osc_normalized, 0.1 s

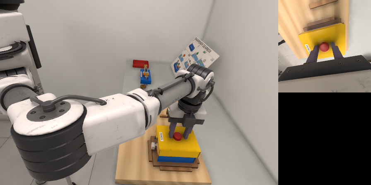R 747 160 129, 0 -3 -100, 94 35 -1, 42. Base. Camera 709 -252 546, -24 80 -56, 93 34 9

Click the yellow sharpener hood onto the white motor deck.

[-0.003, 0.002, 0.061, 0.000, 0.000, 0.000, 0.03, 0.000, 0.000, 0.000]
